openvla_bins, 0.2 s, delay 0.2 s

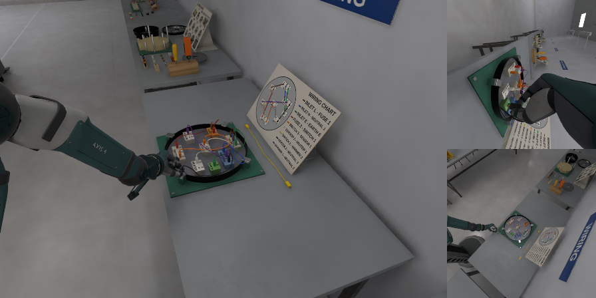R -136 71 869, 63 41 66, -30 -66 69, 2, tips 15 35 124, 16 58 125, 6 45 64. Base. Camera 766, 0 -76 -65

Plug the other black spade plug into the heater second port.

136 117 147 128 128 128 0 129 130 127 128 127 128 128 128 128 128 128 128
